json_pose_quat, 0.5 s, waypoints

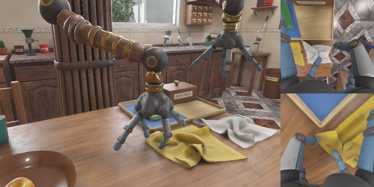R 651 38 20, 0 1 -100, 100 5 0, 66, tips 0 -43 179, 146 0 157, 0 42 179, -146 0 157. L 575 477 213, -1 0 -100, -71 70 1, 65, tips 0 43 179, 147 0 157, 0 -42 179, -145 0 158. Base. Camera 1167 -306 389, -83 47 -30, 49 87 0
{"right": {"position": [0.651, 0.038, 0.020], "rotation": [0.001, -0.688, -0.726, -0.004], "gripper": 0.066, "thumb": [0.000, -0.043, 0.179], "index": [0.146, 0.000, 0.157], "middle": [0.000, 0.042, 0.179], "ring": [-0.146, 0.000, 0.157]}, "left": {"position": [0.575, 0.477, 0.213], "rotation": [0.003, 0.387, -0.922, -0.002], "gripper": 0.065, "thumb": [0.000, 0.043, 0.179], "index": [0.147, 0.000, 0.157], "middle": [0.000, -0.042, 0.179], "ring": [-0.145, 0.000, 0.158]}, "base": [0.000, 0.000, 0.000]}

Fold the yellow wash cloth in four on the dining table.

{"right": {"position": [0.650, 0.038, 0.018], "rotation": [0.002, -0.687, -0.726, -0.003], "gripper": 0.045, "thumb": [0.000, -0.036, 0.177], "index": [0.136, 0.000, 0.166], "middle": [0.000, 0.030, 0.176], "ring": [-0.136, 0.000, 0.165]}, "left": {"thumb": [0.000, 0.042, 0.179], "index": [0.146, 0.000, 0.157], "middle": [0.000, -0.041, 0.179], "ring": [-0.146, 0.000, 0.158]}}
